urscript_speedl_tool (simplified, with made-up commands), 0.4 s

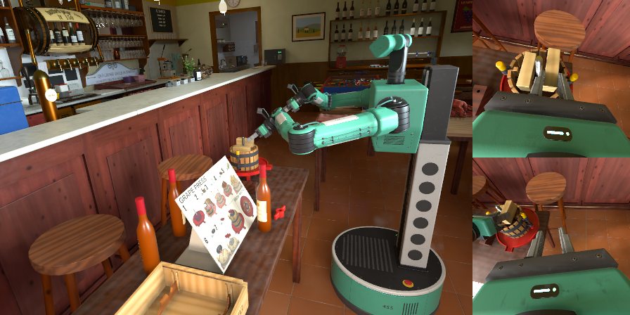R 224 382 1707, -81 58 8, 10 0 100, 33. L 47 466 1532, -75 60 29, 36 0 93, 27. Base. Camera 665, -2 35 94, 100 6 0

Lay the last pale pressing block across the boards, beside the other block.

right: speedl(in_tool([0.000, 0.000, 0.000, 0.00, 0.00, 0.00]), a=5)
right: rq_move(180)
left: speedl(in_tool([-0.043, 0.000, 0.033, 0.00, 0.00, 0.00]), a=5)
left: rq_move(255)
set_base([0.000, 0.000, 0.000])
